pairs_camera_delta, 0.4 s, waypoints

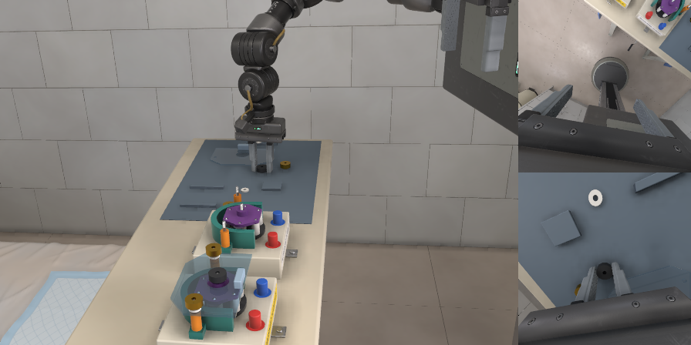R 7 -15 1484, 4 91 42, -96 -8 26, 27. L 292 -169 862, 4 91 42, -18 -41 90, 110. Base. Camera 623, -4 -91 -42

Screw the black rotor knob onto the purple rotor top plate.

R: position x=-16 y=-4 z=-129 rotation rx=-0.8 ry=-22.6 rz=-10.6 grip=-26 | base forward=+0 left=+0 turn_left=+0.0
